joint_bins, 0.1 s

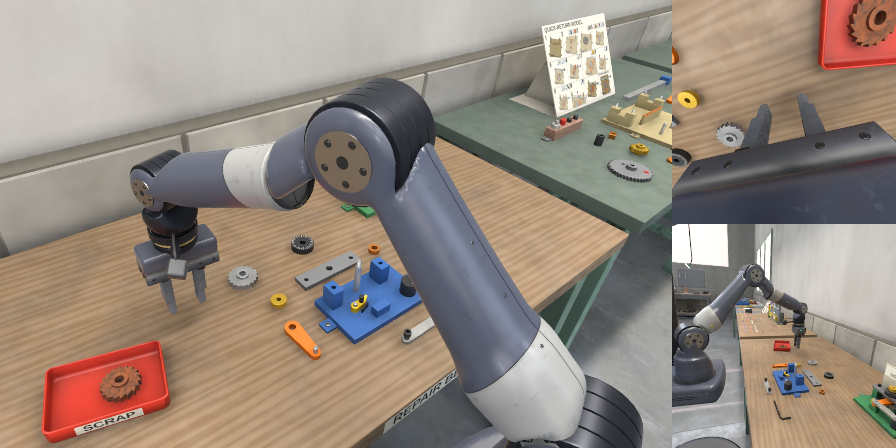R joints -21 50 61 0 68 23, 584 205 68, -1 0 -100, 3 100 0, 37. Torso joints 484. Base. Camera 14 365 641, 63 -51 -59, -60 -80 5

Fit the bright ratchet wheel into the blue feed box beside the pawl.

136 129 126 127 129 116 85 128 128 128 128
